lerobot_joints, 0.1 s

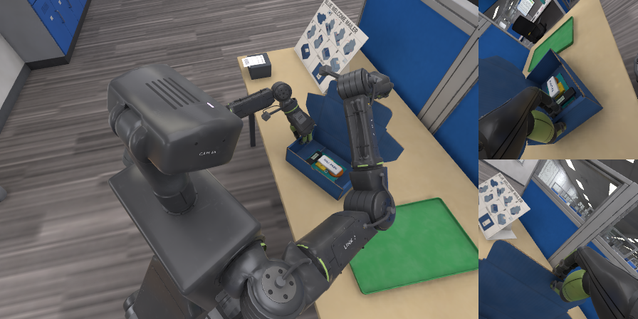R joints 73 6 -46 79 16 -87 42, 662 -27 1096, 31 -2 -95, 95 1 31, 0, tips 15 38 124, 24 50 125, 6 50 125, -9 41 58, -21 40 53. L joints 52 24 -41 70 76 -78 -68, 569 122 852, 17 -1 -99, 0 100 0, 3, tips 15 -37 124, 22 -55 125, 6 -55 125, -9 -40 58, -21 -40 53. Torso joints 412. Base. Camera -16 -257 1664, 34 48 -81, 75 -66 -7
{"right_j1.pos": 73.1, "right_j2.pos": 5.8, "right_j3.pos": -46.1, "right_j4.pos": 78.7, "right_j5.pos": 16.3, "right_j6.pos": -87.4, "right_j7.pos": 42.2, "right_grip.pos": 0, "right_thumb_x.pos": 15.4, "right_thumb_y.pos": 38.3, "right_thumb_z.pos": 123.8, "right_index_x.pos": 24.2, "right_index_y.pos": 49.8, "right_index_z.pos": 125.1, "right_middle_x.pos": 6.4, "right_middle_y.pos": 49.9, "right_middle_z.pos": 125.0, "right_ring_x.pos": -9.5, "right_ring_y.pos": 40.5, "right_ring_z.pos": 58.2, "right_little_x.pos": -21.2, "right_little_y.pos": 40.0, "right_little_z.pos": 52.9, "left_j1.pos": 51.8, "left_j2.pos": 24.4, "left_j3.pos": -40.9, "left_j4.pos": 70.2, "left_j5.pos": 76.3, "left_j6.pos": -78.1, "left_j7.pos": -67.9, "left_grip.pos": 3, "left_thumb_x.pos": 14.7, "left_thumb_y.pos": -36.8, "left_thumb_z.pos": 123.8, "left_index_x.pos": 22.4, "left_index_y.pos": -55.1, "left_index_z.pos": 125.2, "left_middle_x.pos": 5.5, "left_middle_y.pos": -55.0, "left_middle_z.pos": 125.1, "left_ring_x.pos": -9.4, "left_ring_y.pos": -40.2, "left_ring_z.pos": 58.5, "left_little_x.pos": -21.2, "left_little_y.pos": -40.0, "left_little_z.pos": 53.1, "t1.pos": 411.9, "forward.pos": 0.0, "left.pos": 0.0, "turn_left.pos": 0.0}

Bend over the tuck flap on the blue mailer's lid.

{"right_j1.pos": 73.1, "right_j2.pos": 5.8, "right_j3.pos": -46.1, "right_j4.pos": 78.8, "right_j5.pos": 16.3, "right_j6.pos": -87.3, "right_j7.pos": 42.2, "right_grip.pos": 0, "right_thumb_x.pos": 21.0, "right_thumb_y.pos": 77.4, "right_thumb_z.pos": 101.1, "right_index_x.pos": 18.2, "right_index_y.pos": 31.8, "right_index_z.pos": 116.1, "right_middle_x.pos": 3.8, "right_middle_y.pos": 30.2, "right_middle_z.pos": 112.0, "right_ring_x.pos": -10.5, "right_ring_y.pos": 41.5, "right_ring_z.pos": 56.2, "right_little_x.pos": -21.2, "right_little_y.pos": 41.0, "right_little_z.pos": 50.9, "left_j1.pos": 51.9, "left_j2.pos": 24.4, "left_j3.pos": -40.9, "left_j4.pos": 70.5, "left_j5.pos": 76.2, "left_j6.pos": -78.1, "left_j7.pos": -67.5, "left_grip.pos": 0, "left_thumb_x.pos": 21.0, "left_thumb_y.pos": -75.1, "left_thumb_z.pos": 102.2, "left_index_x.pos": 19.2, "left_index_y.pos": -35.4, "left_index_z.pos": 115.5, "left_middle_x.pos": 4.2, "left_middle_y.pos": -36.2, "left_middle_z.pos": 114.3, "left_ring_x.pos": -9.5, "left_ring_y.pos": -41.1, "left_ring_z.pos": 56.9, "left_little_x.pos": -21.2, "left_little_y.pos": -41.0, "left_little_z.pos": 51.1, "t1.pos": 411.9, "forward.pos": 0.0, "left.pos": 0.0, "turn_left.pos": 0.0}
